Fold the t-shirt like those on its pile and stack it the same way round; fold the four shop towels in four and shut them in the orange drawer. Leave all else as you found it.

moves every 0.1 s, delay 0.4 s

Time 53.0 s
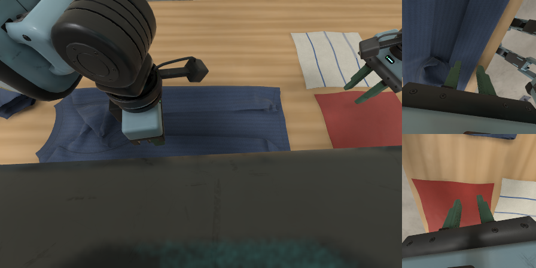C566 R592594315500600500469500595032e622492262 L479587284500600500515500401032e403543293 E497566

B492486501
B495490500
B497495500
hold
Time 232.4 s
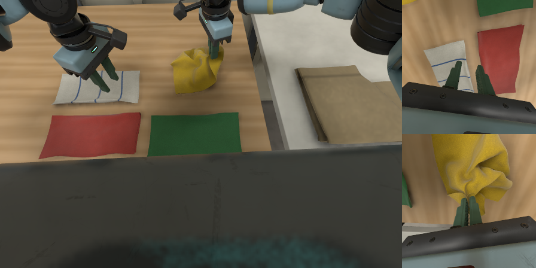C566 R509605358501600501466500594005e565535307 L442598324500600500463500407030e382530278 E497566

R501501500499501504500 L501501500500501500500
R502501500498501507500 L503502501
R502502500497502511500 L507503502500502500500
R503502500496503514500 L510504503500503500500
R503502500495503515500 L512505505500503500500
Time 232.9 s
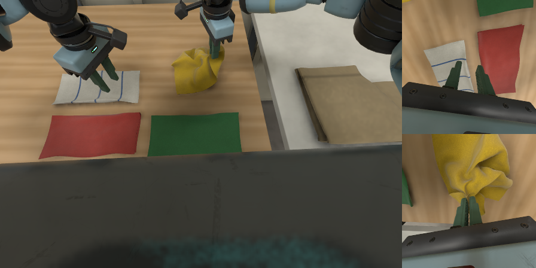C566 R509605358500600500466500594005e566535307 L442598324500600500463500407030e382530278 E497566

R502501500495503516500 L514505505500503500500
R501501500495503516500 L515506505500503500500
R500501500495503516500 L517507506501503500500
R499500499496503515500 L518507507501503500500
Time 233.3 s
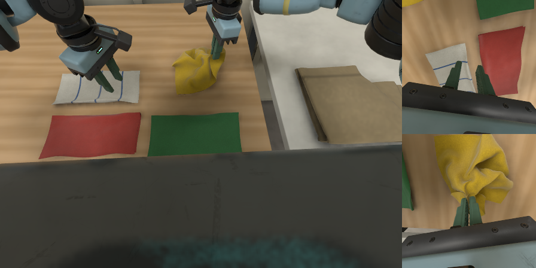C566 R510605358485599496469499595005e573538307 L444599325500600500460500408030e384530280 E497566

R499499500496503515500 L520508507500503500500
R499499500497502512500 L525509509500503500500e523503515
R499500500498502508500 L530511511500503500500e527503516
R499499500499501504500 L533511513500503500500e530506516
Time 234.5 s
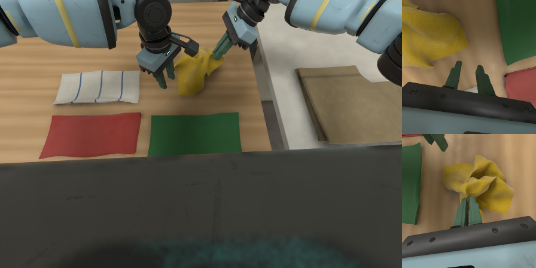C566 R510605358445582488477500597005e586550304 L477611337499600500448499414030e414538297 E497566

hold
L501503500500502500500
L503508501500505500500
L506514501500507500500
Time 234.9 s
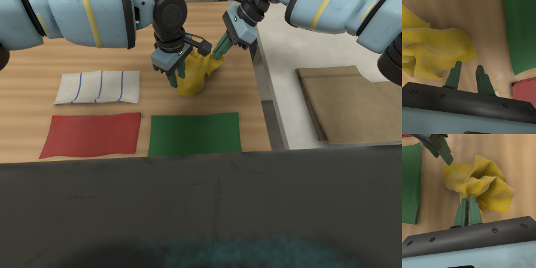C566 R510605358445582488477499597005e586550304 L483613340500600500447500415030e420540299 E497566

L508517501500509500500
L507514501500508500500
L504510501500505500500
L502505500500503500500
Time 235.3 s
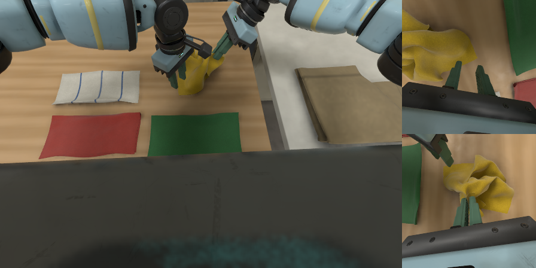C566 R510605358445582488477499597005e586550304 L483614340500600500444500417030e421541299 E497566

hold
L500500500
hold
hold
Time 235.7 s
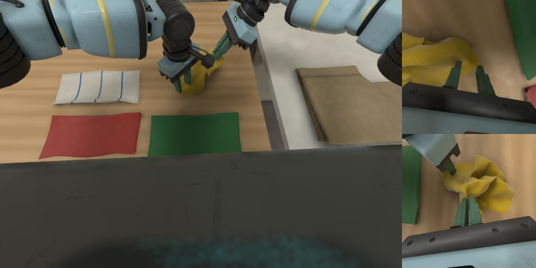C566 R510605358445582488477500597005e586550304 L486620340500600500435500424030e424545299 E497566

hold
L500501500
L500503500
L500504500
L500503500
L500503500
L500503500
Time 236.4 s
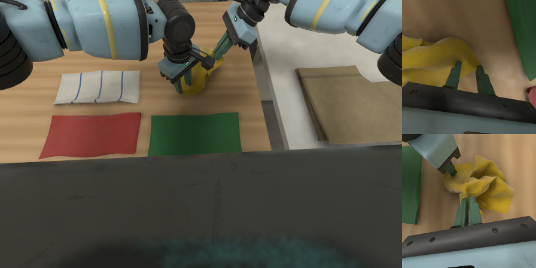C566 R510605358445582488477499597005e586550304 L486621340500600500434500425030e424545299 E497566

L500503500
L500503500
L500503500
L500504500
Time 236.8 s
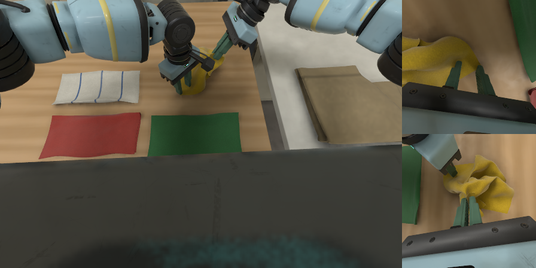C566 R510605358445582488477499597005e586550304 L486622340500600500434500425030e424546299 E497566

hold
hold
L500504500500500500492
L501503500
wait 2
L501502501500500500495
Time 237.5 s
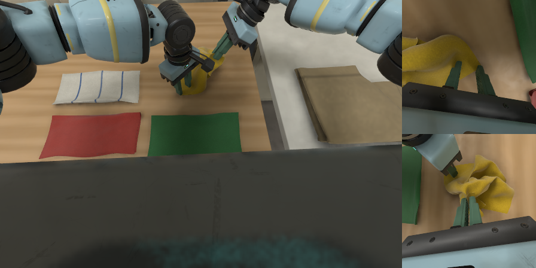C566 R510605358445582488477499597005e586550304 L486623340500600500434500425030e425546300 E497566

hold
hold
L500503500
L500503500500500500493
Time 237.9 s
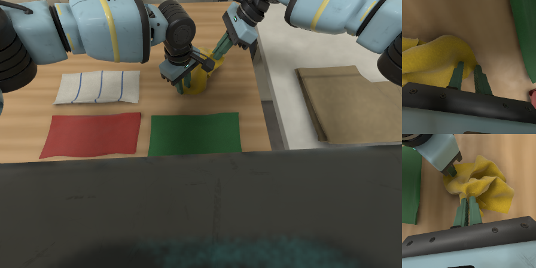C566 R510605358445582488477499597005e586550304 L486623340500600500434500424022e425546300 E497566

L501503501
hold
hold
L500503500500500500497
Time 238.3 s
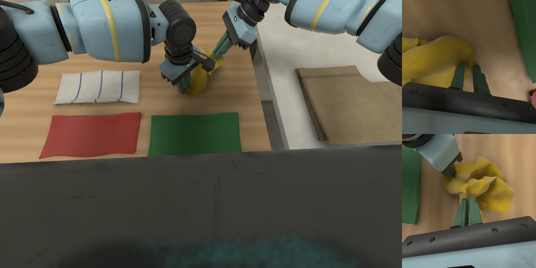C566 R510605358445582488477499597005e586550304 L487623341500600500434500425011e425547300 E497566

L500503501500500500497
hold
hold
L500503500500500500495
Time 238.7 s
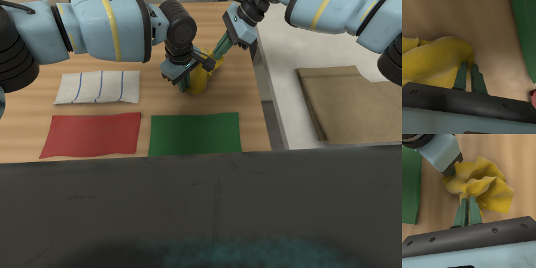C566 R510605358445582488477499597005e586550304 L487623341500600500434500424006e426547300 E497566

L501503501
hold
hold
L500502500
hold
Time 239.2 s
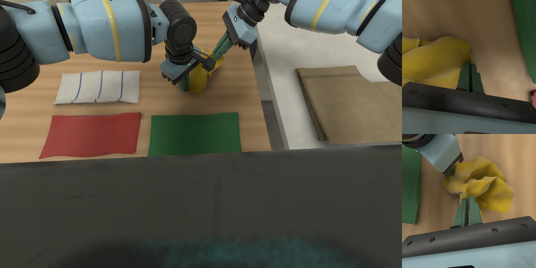C566 R510605358445582488477499597005e586550304 L487623341500600500435500424002e426547300 E497566

L500503500
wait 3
R501498498 L498496500500498500500
R502494496 L496488500500497500500
R504489494 L494478499500495500500
R505486492 L493471498500493500500
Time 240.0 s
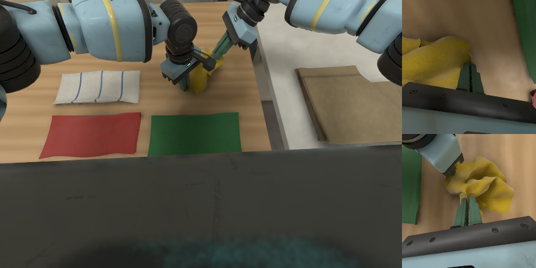C566 R510605358445582488477499597005e586550304 L487623341500600500435500424002e426547300 E497566

R504483491 L493468498500493500500
R504482491 L493469498500493500500e490481498
R502482491499501500500 L493468498499492498500e488481497
R501481491e510486497 L494468498499491497500e488483496
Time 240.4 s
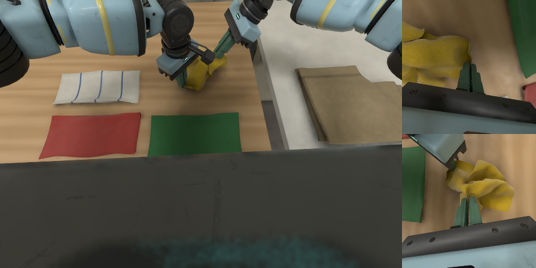C566 R511601356445582488478499597005e589548303 L485616341500600500439500421002e424544299 E497566

R500479490500502499500 L494468497499490496500
R501478490500503499500 L495469496498490496500
R501477490500503499500 L495468496498490495500
R501477490500503499500 L495469496499490495500
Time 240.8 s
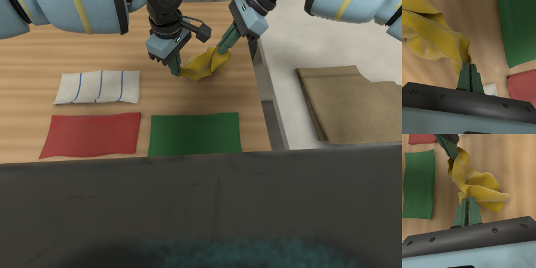C566 R512593352445582488478500598005e594544302 L482602340502600500449501414002e418536298 E497566

R501475490500503499500 L496469496499490495500e487485493
R501474490499503500500 L496469495498490495500
R501473489499503500500 L496468495498490495500
R500474489500503499500 L496469494499490495500
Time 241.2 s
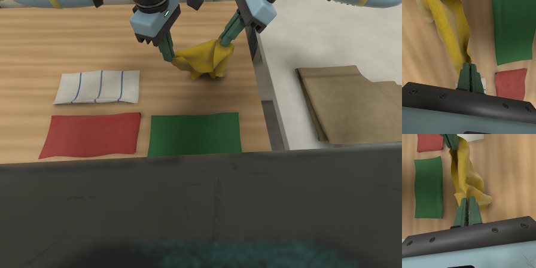C566 R513583347446583490482500598005e598538300 L480588338509600499463502407002e412530296 E497566

R500472489500502499500 L496468494499490495500
R501471489500502499500 L496468494498490495500e490486493
R501471489500503499500 L497469494498491495500e491485492
R500470489500503500500 L497469494499491496500
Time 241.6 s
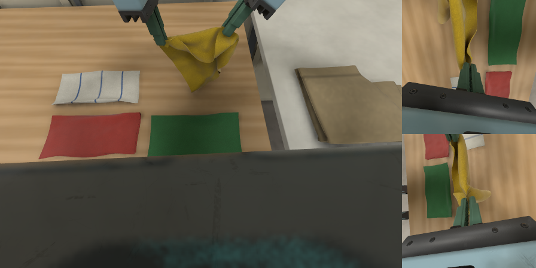C566 R513572343446584492487501599005e602532298 L478574336516599499478503403002e407524293 E497566

R500470489500502500500 L496469494499491496500
R501473489499502499500 L496472494498491496500
R501476491500502499500 L498476495499493496500
R500483493 L499483496499495498500
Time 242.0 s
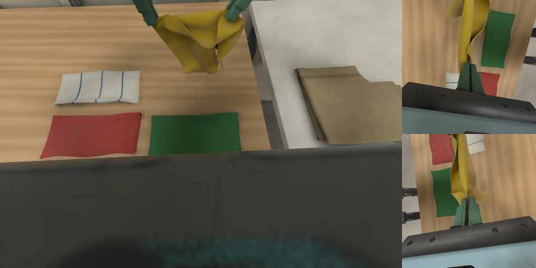C566 R513560338447585495491500600005e604526296 L477561334524597500492502400002e402520290 E497566

R500491497500501500500 L499491498
hold
L500501501500500499500
hold
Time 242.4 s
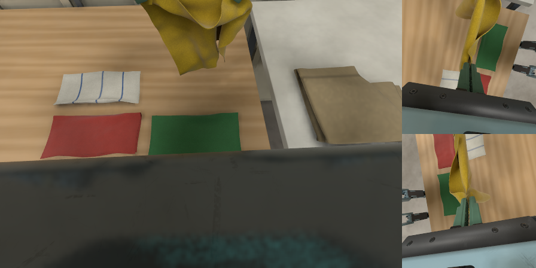C566 R514549334448585497494500600004e605520294 L475550332529596502504500400002e399516287 E497566

L500500500
hold
hold
hold
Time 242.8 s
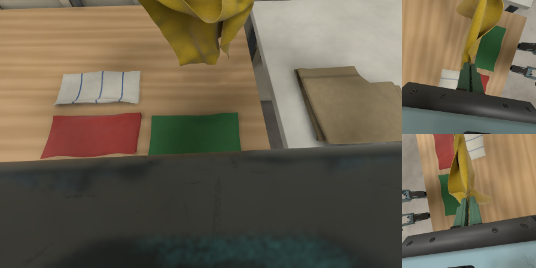C566 R514548334448585497495500600004e605519294 L475548331530595501505500400002e399515287 E497566

hold
hold
hold
hold
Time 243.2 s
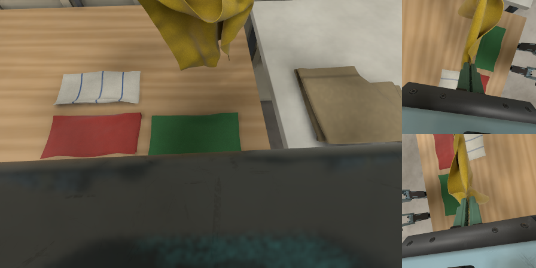C566 R514548334448585497495500600004e605519294 L475548331530595501505500400002e399515287 E497566

hold
hold
hold
hold
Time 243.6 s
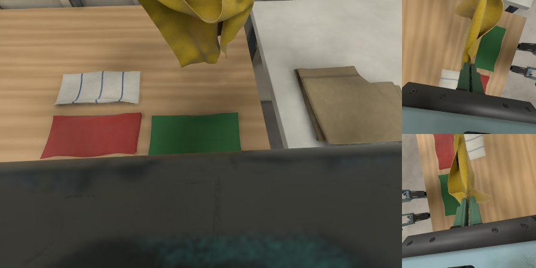C566 R514548334448585497495500600004e605519294 L475548331530595501505500400002e399515287 E497566

hold
hold
hold
hold
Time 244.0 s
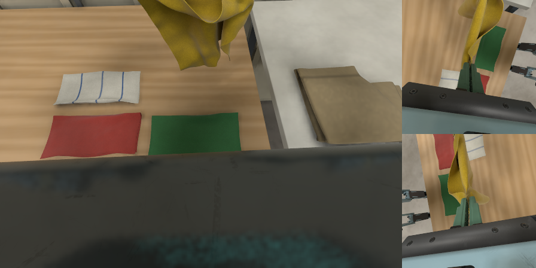C566 R514548334448585497495500600004e605519294 L475548331530595501505500400002e399515287 E497566

hold
hold
hold
hold
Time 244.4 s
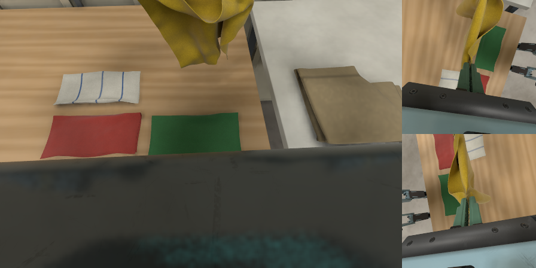C566 R514548334448585497495500600004e605519294 L475548331530595501505500400002e399515287 E497566

hold
hold
hold
hold
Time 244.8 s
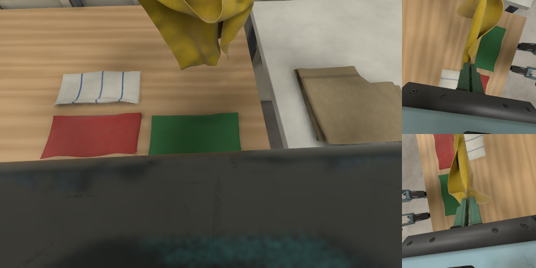C566 R514548334448585497495500600004e605519294 L475548331530595501505500400002e399515287 E497566

hold
hold
hold
hold
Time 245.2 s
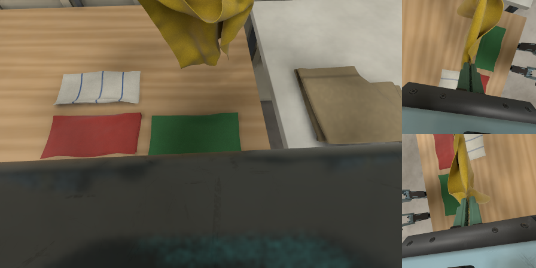C566 R514548334448585497495500600004e605519294 L475548331530595501505500400002e399515287 E497566

hold
hold
hold
E500491
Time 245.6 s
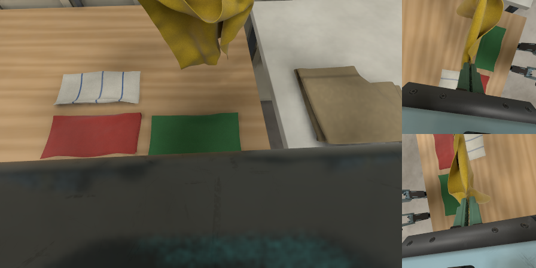C566 R514548334448585497495500600004e605519294 L475548331530595501505500400002e399515287 E497566

E500469
E500446
E500438
E500453
hold
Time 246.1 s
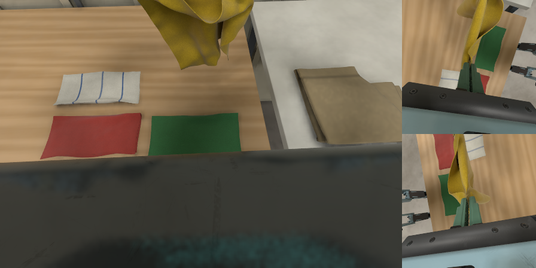C565 R514548333448585497495500600004e605519294 L475548331530595501505500400002e399515287 E497565

hold
hold
hold
hold
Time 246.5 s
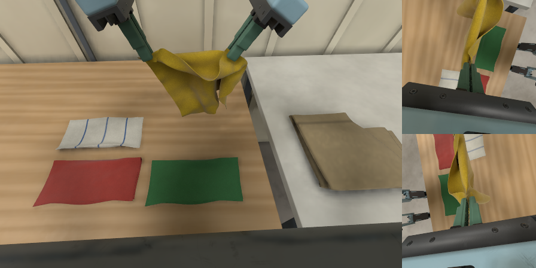C552 R514552330448585497495500600004e605523291 L475553328530595501506500400002e399520283 E497552

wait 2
R501500500 L499500500
R503500500 L497500500
R504500500 L496500500
R503500500 L497500500
R503500500 L497500500
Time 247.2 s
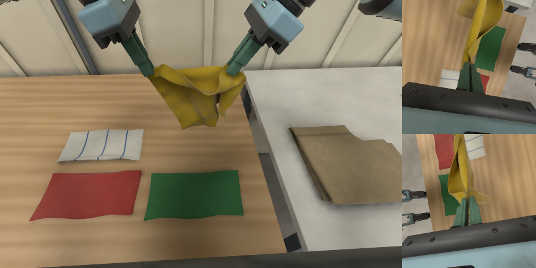C550 R514553330448585497495500600004e605524290 L475554328530595502506500400002e399520283 E497550

R504500500 L496500500
R504500500 L496500500
R504500500 L496500500
R504500500 L496500500
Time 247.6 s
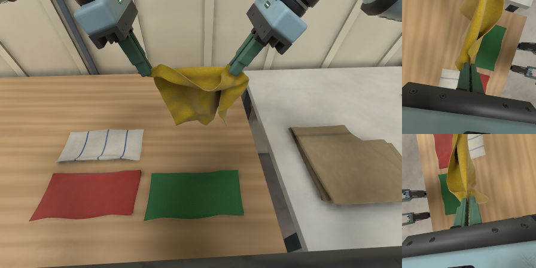C550 R515553330448585497494500600004e606524290 L474554328530595501505500400002e398521282 E497550

R504499501500500500495 L496500500e498496497
R503499500e503498497 L497500499
R504500500 L496500499
R503498500 L496498500
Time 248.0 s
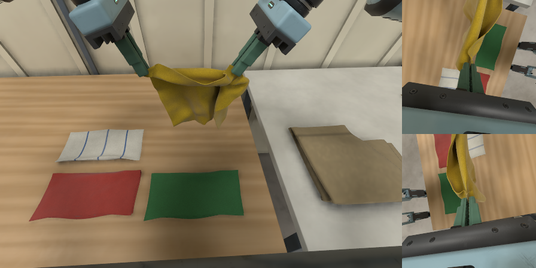C550 R517553330448585497495500600003e607525289 L472554328530595501506500400002e397521282 E497550

R503501500 L496500500
R504501501 L496501500
R504500501 L496500500
R503500500
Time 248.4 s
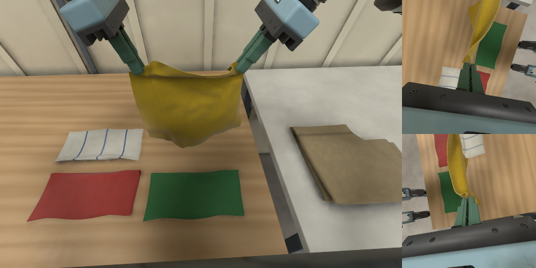C550 R518551329448585497494500600002e608523288 L471552327530595502506500400002e396519280 E497550

hold
hold
hold
hold
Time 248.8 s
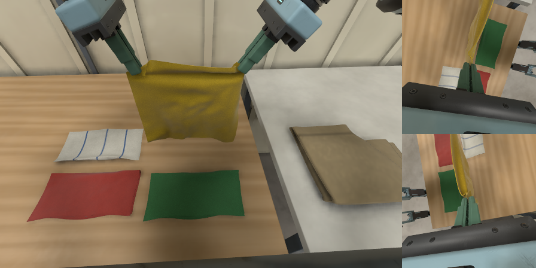C550 R519552329447585497494500600002e609523288 L469552327530595502505500400002e394519280 E497550

hold
hold
hold
hold
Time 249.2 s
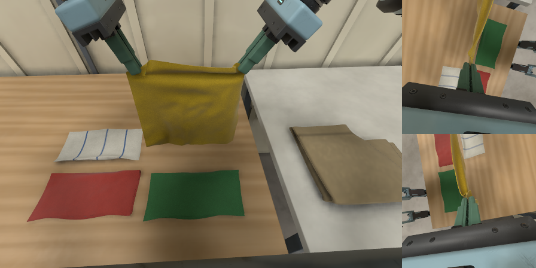C550 R519552329447585497494500600002e609523287 L469552327530595501505500400002e394519280 E497550

hold
hold
hold
hold
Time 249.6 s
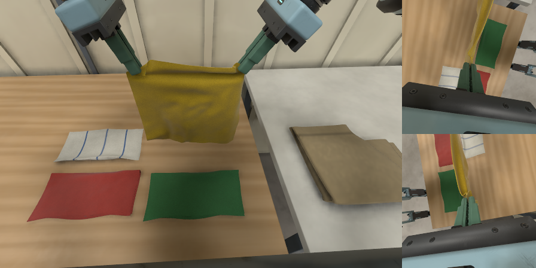C550 R519552329447585497494500600002e609523287 L469552327530595501505500400002e394519280 E497550

hold
hold
hold
hold
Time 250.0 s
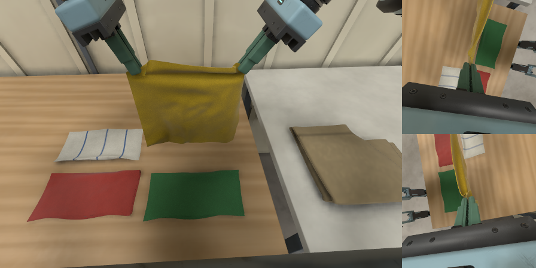C550 R519552329447585497494500600002e609523287 L469552327530595501505500400002e394519280 E497550

hold
hold
hold
R502500504499503499500 L498501504501500502500
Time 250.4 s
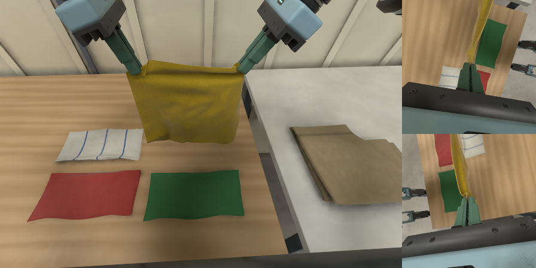C550 R519552329447585497494500600002e609523287 L469552327530595501505500400002e394519280 E497550

R502501508498506498500 L498502508501502502500
R501502513497510498500 L498502513501503502500
R500502517496513498500 L498502516501504502500
R500502518496514498500 L498502517501504502500
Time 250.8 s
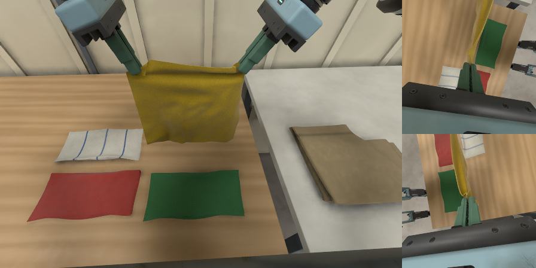C550 R519552330447585497495501600002e609523287 L469552327530595502505500400002e394519280 E497550

R501502518496514497500 L498502518501504502500
R501502518496515497500 L498502518502505502500
R500502518496515498500 L498503517502505502500
R500502518497514498500 L498503517501504502500
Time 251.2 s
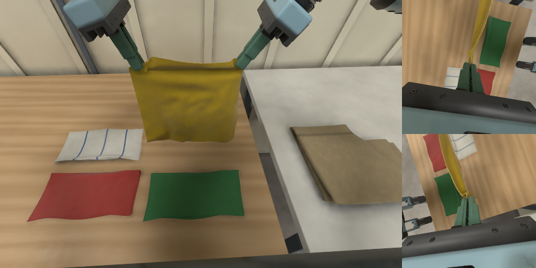C550 R519552335448586500510506599002e607522289 L469553333529596501500502400002e397520282 E497550

R500502517497514498500 L498502518501504502500e513498505
R501502517496514498500 L498502518502505502500e513498505
R501502518496514498500 L498502517502505502500e514499506
R500503518496515498500 L498503517502504502500
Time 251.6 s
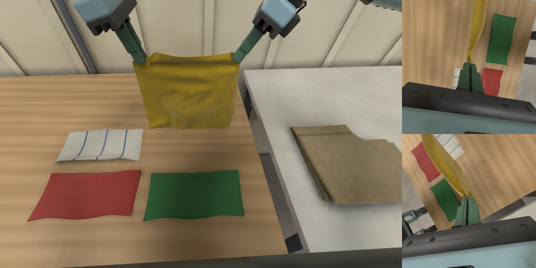C550 R518554343451587505531512594002e603521291 L469554340527596501493504400002e402521285 E497550

R500502517496514498500 L499503517501504502500
R501501514497512498500 L499502514501504501500
R501501510498509498500 L499501510501503501500
R500500505 L499501505
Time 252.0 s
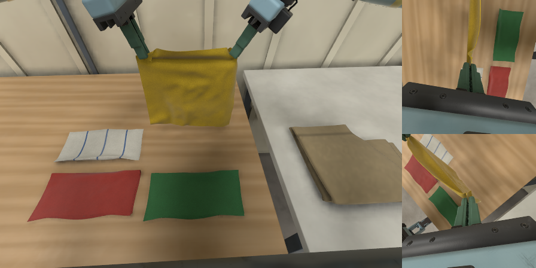C550 R518555350455589509547516587002e598520293 L468555347526597501486505401002e408521288 E497550

R500500502
hold
hold
hold
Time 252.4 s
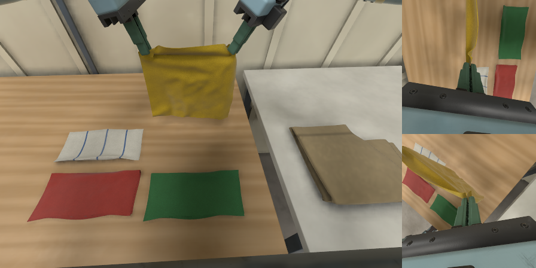C550 R518556356459590512562519576002e594519294 L468556353524597502481506402002e414522290 E497550

B500501500
B500503500
B500505500
B499506500
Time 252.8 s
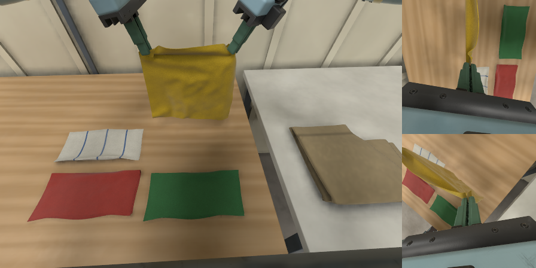C550 R518556356459590512563519576002e593519294 L468556353524597502481506402002e414522290 E497550

B499508500
L499499500 B499511500
B499513500
B499515500
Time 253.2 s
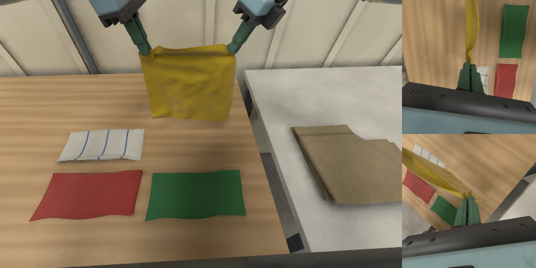C550 R518556356459590512563519576002e593519294 L468556353524597502481506402002e414522290 E497550

B499516500
B498518500
B498520500
B498522500
